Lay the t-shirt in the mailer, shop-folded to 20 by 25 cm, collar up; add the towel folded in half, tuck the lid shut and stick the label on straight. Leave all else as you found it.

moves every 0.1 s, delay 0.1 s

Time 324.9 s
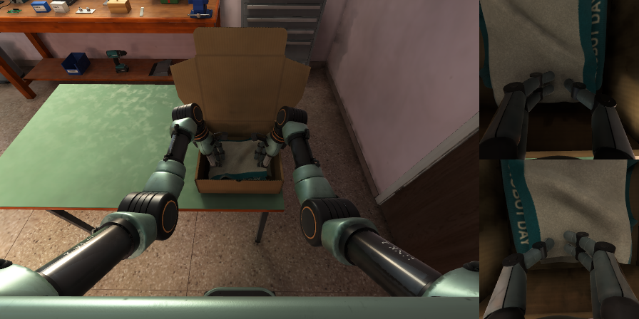C554 R519666369466594502502498600014t500484645i512515646m488515647e546609288 L481665368534594497498498400014t500516645i512485647m488485647e453607291 E500554

R500479500504501500500 L500480502506498500500
R500479500504502500500t500499500m500501500 L500480503506498500500i500499500
R502477501505502501500 L499478504506498500500
R504475502505502501500t500498500i500502500m500502500 L497476504506498500500t500502500i500498500m500498500
R507474504505502501500 L494474505506498499500
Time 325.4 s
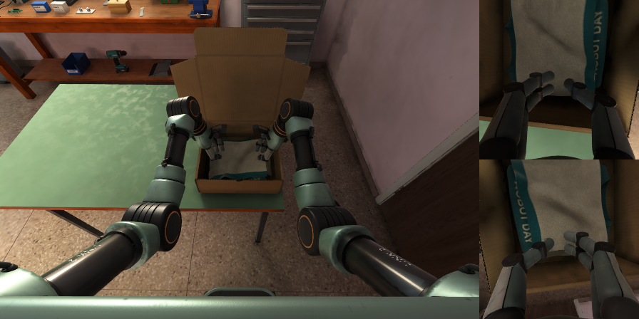C554 R519654370466593512505490599015t500483645i512515646m488515647e545612285 L480654371534594510502510400014t500516645i512485647m488485647e454610287 E500554

R509472505506502501500t500497500i500504500m500503500 L492473506506498498500t500504500i500497500m500496500
R512471506507502502500 L489471507507497498500
R514470508507503502500t500496500i500504500m500504500 L487469508507497498500t500503500i500496500m500496500
R515469508507503502500 L487470508506498498500t500502500
R516469509506503502500t500497500i500503500m500504500 L486469509506498498500t500503500i500496500m500497500
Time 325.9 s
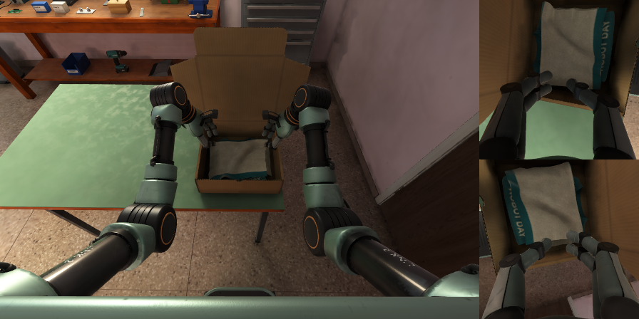C554 R525640374464590523510479597021t500480645i512519646m488518647e548612285 L476641375536591522507521402022t500520645i512482647m488481647e451611286 E500554

R516469510506502503500 L486469509505498497500
R515472509505502503500 L487472508504498497500
R509483505 L492482505
hold
R500499498
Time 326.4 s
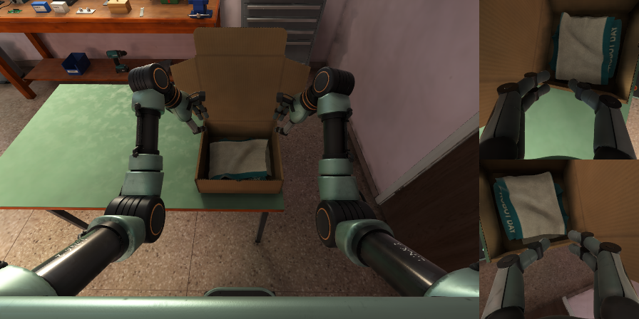C554 R532626379462586533515471595028t500477645i512522647m488522647e555610288 L469626380539587530511528405028t500523645i512478647m488478647e445609290 E500554

hold
R501496500t500498500i500501500m500501500 L498496499501499500500t500501500i500499500m500499500
R510481504502500502500 L490481503503498498500
R520465509503501504500t500498500i500502500m500502500 L481466507505497495500t500502500i500498500m500498500
R524459512504501505500i500502500 L477459510505497494500
R522462512504501505500t500498500i500503500m500502500 L478461510504498495500t500502500i500498500m500498500
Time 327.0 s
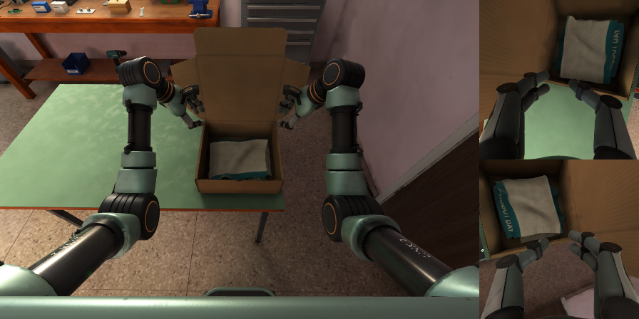C554 R537618381459584535516469594030t500476645i512523647m488523647e560608291 L465619382541584535515531406030t500524645i512477647m488477647e441607292 E500554

R521464513503501505500i500502500 L479463512503498495500
R519466513503501505500t500498500i500502500 L480467512503498495500t500502500m500498500
R517470513503501504500m500501500 L482471512502499496500
R516474514502501503500 L484473513502499497500
R514478515502501503500 L486477514502499497500
